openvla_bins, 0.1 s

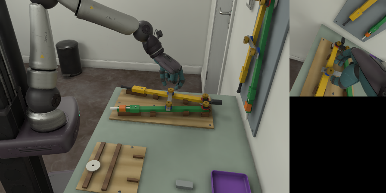R 105 -49 1005, 1 84 54, 92 21 -34, 36, tips 15 22 124, 24 72 125, 6 73 125, -10 40 66, -21 39 60. Base. Camera 593, -1 -84 -54

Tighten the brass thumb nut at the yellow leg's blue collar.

128 128 128 128 128 128 96 128 128 128 128 128 128 128 128 128 128 128 128 128 128 128 128 128 128
